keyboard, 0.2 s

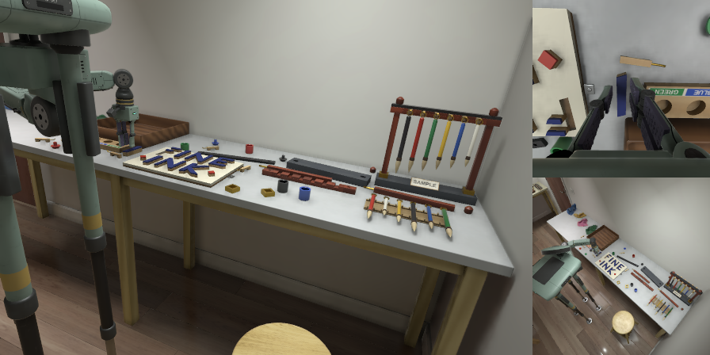R -529 386 1288, 0 100 0, -93 0 36, 28. Base. Camera 1243, 3 36 93, 100 -8 0

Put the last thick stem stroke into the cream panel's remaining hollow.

> f16
